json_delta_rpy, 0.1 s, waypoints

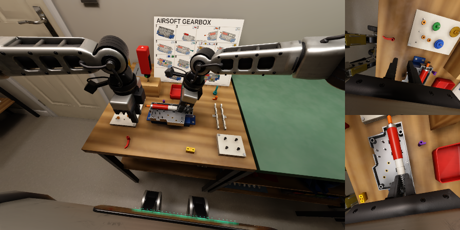R 453 10 57, 0 26 -97, 100 0 0, 13. L 360 160 102, 0 0 -100, 100 -1 0, 26. Base. Head 6 52. Camera 115 8 438, 61 6 -79, 11 -99 0

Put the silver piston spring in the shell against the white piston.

{"right": {"position": {"x": 0.1, "y": 5.1, "z": 0.0}, "grip": 0.08}, "left": {"position": {"x": 0.0, "y": 0.2, "z": -0.1}, "rotation": {"roll": 0.3, "pitch": 0.1, "yaw": 0.0}}, "base": {"forward": -0.1, "left": 0.0, "turn_left": 0.0}, "head": {"pan": -0.6, "tilt": 0.0}}
